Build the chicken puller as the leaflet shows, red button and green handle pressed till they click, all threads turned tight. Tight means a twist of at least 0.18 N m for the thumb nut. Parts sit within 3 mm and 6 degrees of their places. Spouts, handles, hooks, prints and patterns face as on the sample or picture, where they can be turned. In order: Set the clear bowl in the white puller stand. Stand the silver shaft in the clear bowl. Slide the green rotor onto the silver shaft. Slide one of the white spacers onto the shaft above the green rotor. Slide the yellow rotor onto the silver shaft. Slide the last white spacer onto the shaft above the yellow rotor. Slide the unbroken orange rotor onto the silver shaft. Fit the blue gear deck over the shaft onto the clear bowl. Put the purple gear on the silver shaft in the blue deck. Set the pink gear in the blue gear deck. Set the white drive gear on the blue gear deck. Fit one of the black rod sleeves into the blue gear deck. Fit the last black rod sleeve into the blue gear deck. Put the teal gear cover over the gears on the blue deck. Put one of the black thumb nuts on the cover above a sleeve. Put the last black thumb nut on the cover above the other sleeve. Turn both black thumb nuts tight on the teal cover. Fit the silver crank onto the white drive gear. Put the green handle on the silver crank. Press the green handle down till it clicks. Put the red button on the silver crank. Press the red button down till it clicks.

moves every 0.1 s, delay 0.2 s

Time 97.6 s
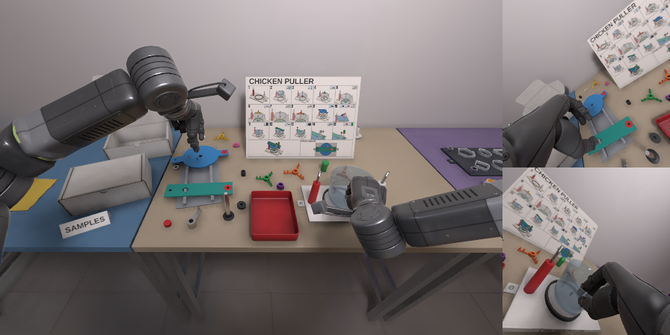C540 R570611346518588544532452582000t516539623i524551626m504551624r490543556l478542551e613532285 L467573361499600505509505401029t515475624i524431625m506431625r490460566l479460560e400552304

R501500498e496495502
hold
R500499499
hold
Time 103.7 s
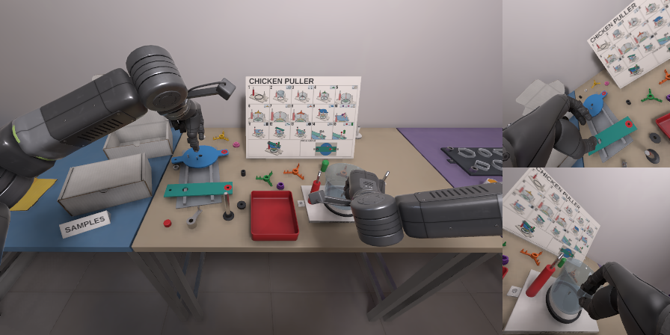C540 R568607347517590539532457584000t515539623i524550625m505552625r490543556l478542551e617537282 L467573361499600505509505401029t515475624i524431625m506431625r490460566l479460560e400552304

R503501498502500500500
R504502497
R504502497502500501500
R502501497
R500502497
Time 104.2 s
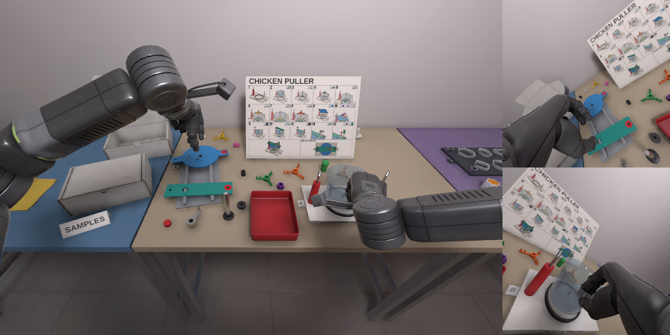C540 R569608346517590541532456584000t515539623i524550625m505552625r490543556l478542551e618538281 L467573361499600505509505401029t515475624i524431625m506431625r490460566l479460560e400552304

R500501498t508532484i494478488
R501500499
R502499500
R501500501
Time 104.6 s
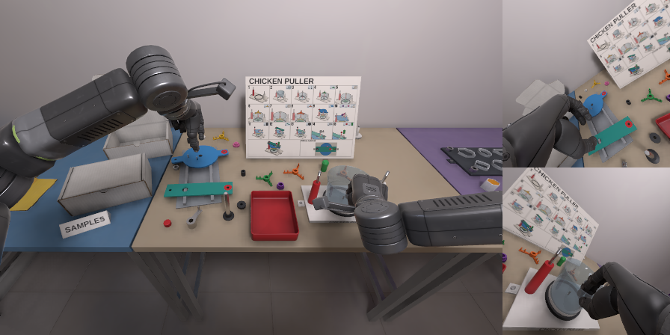C540 R570609346516589542533455583000t515539623i523550625m505552625r490543556l478542551e619539281 L467573361499600505509505401029t515475624i524431625m506431625r490460566l479460560e400552304

R499500502
R497500501
R497499499
R497499497
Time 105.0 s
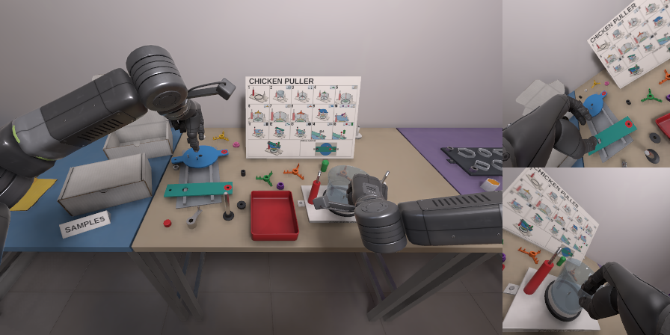C540 R570610347516589542532455583000t515539623i522550625m505552625r490543556l478542551e618539281 L467573361499600505509505401029t515475624i524431625m506431625r490460566l479460560e400552304

R499500496
R501500496
R503500498
R502500499
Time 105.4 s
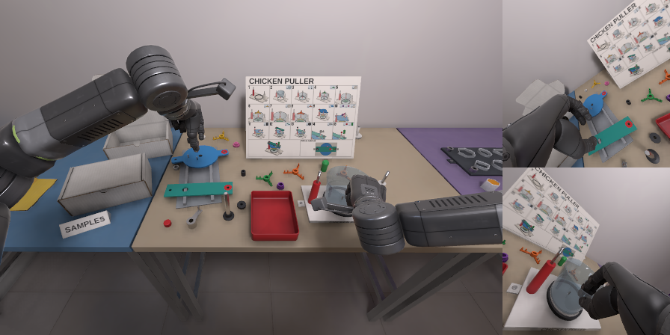C540 R569610346516589542532455583000t515539623i522550625m505552625r490543556l478542551e618540282 L467573361499600505509505401029t515475624i524431625m506431625r490460566l479460560e400552304

R501500501
R500500502
R499500501
R497500500
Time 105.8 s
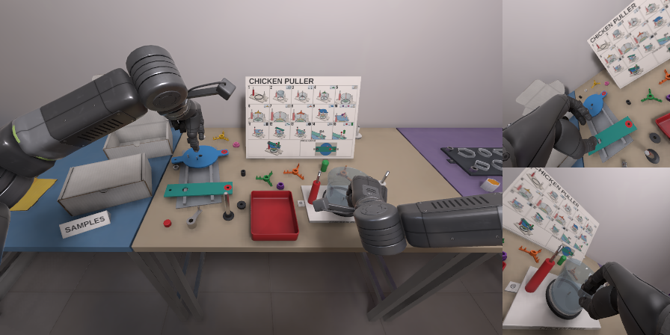C540 R570611346516589542533455583000t515539623i522550625m505552625r490543556l478542551e619540281 L467573361499600505509505401029t515475624i524431625m506431625r490460566l479460560e400552304

R497500499
R498499497
R500499497e497494502
R502500497e496492502
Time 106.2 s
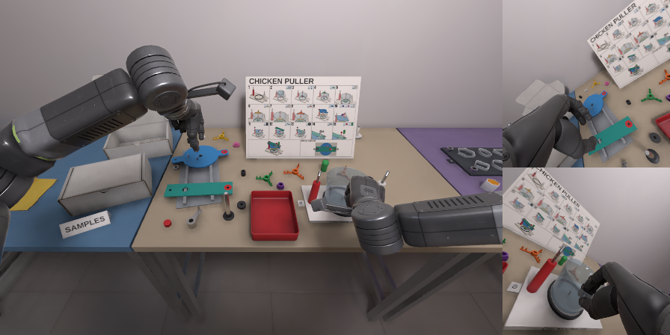C540 R569611346516589542533455583000t515539623i522550625m505552625r490543556l478542551e618540282 L467573361499600505509505401029t515475624i524431625m506431625r490460566l479460560e400552305

R501500499e497494502
R500500500e499500501
hold
hold
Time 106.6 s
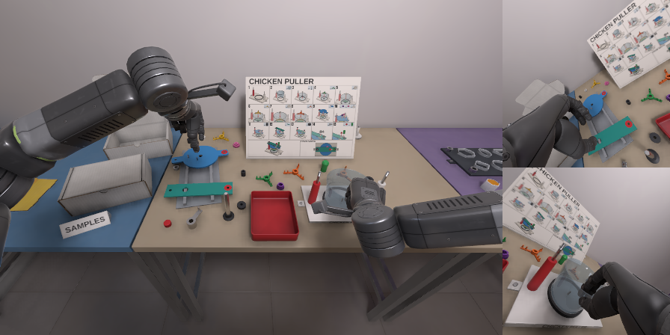C540 R569612346516589542532455583000t515539623i522550625m505552625r490543556l478542551e617538283 L467574361499600505509505401029t515475624i524431625m506431625r490460566l479460560e400552304

hold
R500499499t504517493i498489495m500495497
Rt500499500i500499500m500499500
Ri500501500m500501500
Rt500499500i499501500m500502500
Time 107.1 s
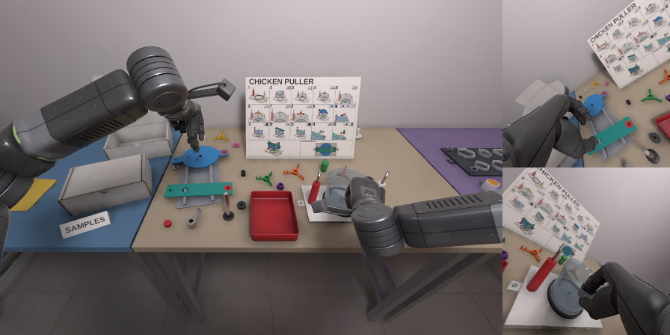C540 R569612346516589542533455583000t515539623i523550625m505553625r490543556l478542551e617539283 L467573361499600505509505401029t515475624i524431625m506431625r490460566l479460560e400552304

Rt501499500i500503500m500502500
Rt501498500i500503500m500503500
Rt501492500i500514500m500509500r500498503l501498502
Rt500487500i500515500m501511500r500497504l500499502
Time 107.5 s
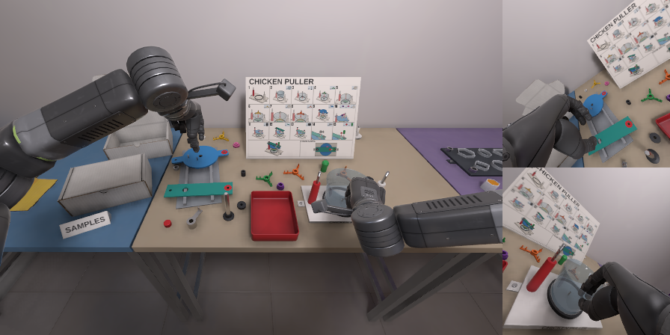C540 R570612346516589542532455583004t514535624i523553626m505555625r490543556l478542551e617539283 L467573361499600505509505401029t515475624i524431625m506431625r490460566l479460560e400552304

Rt500491500i501511499m501509500r500498506l501498505
Rt500497500m501505500l500500504
Ri501501500l500499503
Rr500500502l500500502
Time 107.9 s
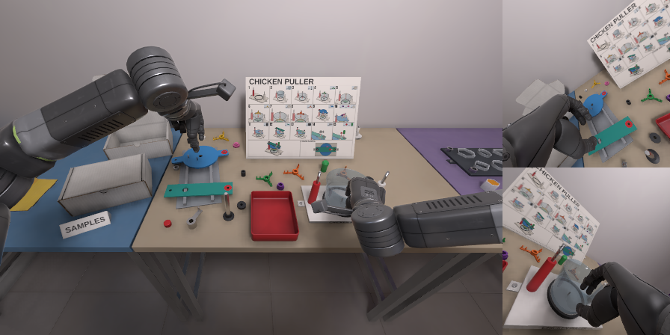C540 R570612346516589542532455583026t515525624i523566625m505565625r490540560l478540554e617539283 L467573361499600505509505401029t515475624i524431625m506431625r490460566l479460560e400552304

R500494499r500500502
R499485499r500500502l501500502
R494478499499500500500i500501500m500501500r500500502e503493495
R484475499498498500500t500499500
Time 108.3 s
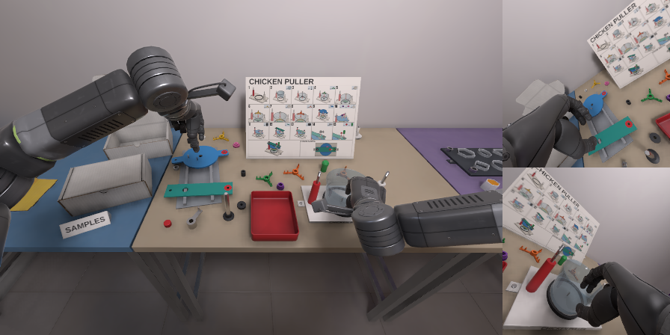C540 R570611346516589542532455583027t515526624i524568625m506567625r490540564l478540558e617538283 L467573361499600505509505401029t515475624i524431625m506431625r490460566l479460560e400552304

R469477500497495501500
R452482502495492502500
R441488503493489502500
R436490503491486502500
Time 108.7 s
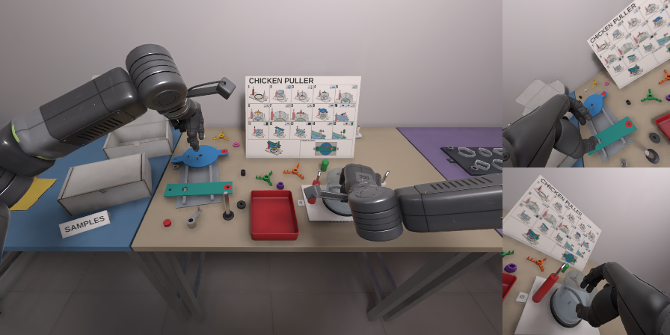C540 R560601346513591540529458586028t515525624i524568625m506568625r490540566l479540559e615534283 L467573361499600505509505401029t515475624i524431625m506431625r490460566l479460560e400552305

R436491502490485502500e466486521
R436493502490484502500e464487520
R437494502490483501500
R438495502490484501500
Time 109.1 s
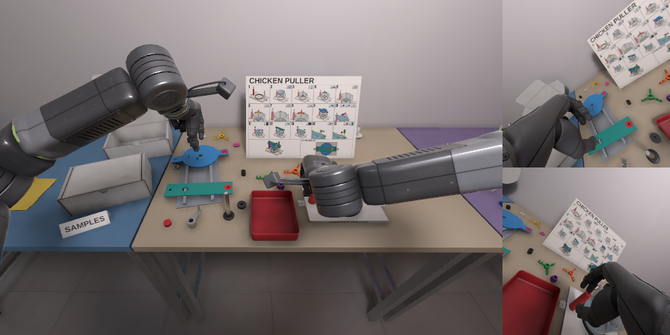C540 R533598347504596528512471595029t515525624i524568625m506568625r490540566l479540559e602528292 L467573361499600505509505401029t515475624i524431625m506431625r490460566l479460560e400552304

R438497503490485501500
R437498503491485500500
R438500502492486499500
R442503502493489499500
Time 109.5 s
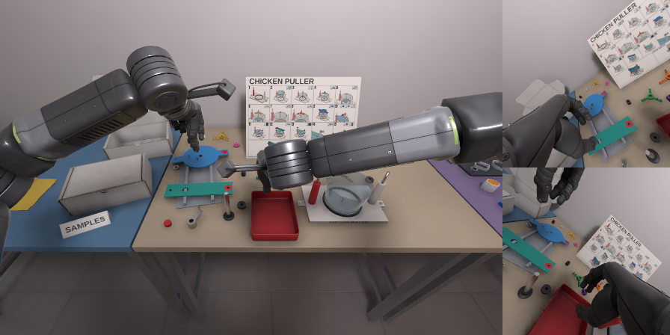C540 R507597348499599514489486598029t515525624i524568625m506568625r490540566l479540559e586526300 L467573361499600505509505401029t515475624i524431625m506431625r490460566l479460560e400552304

R456506501496493500500
R475509500498496500500
R492508499
R500505499
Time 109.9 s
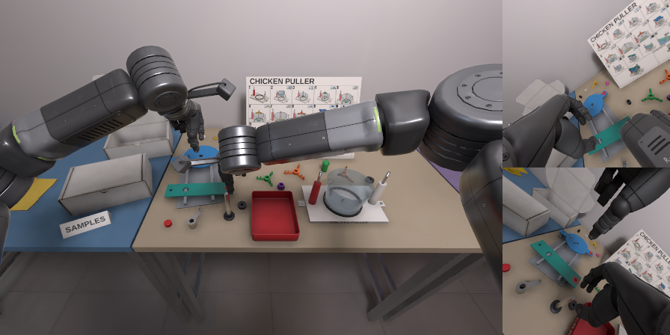C540 R485599349499600505475495597029t515525624i524568625m506568625r490540566l479540559e568528305 L467573361500600505509505401029t515475624i524431625m506431625r490460566l479460560e401552304

R502502499
hold
hold
hold
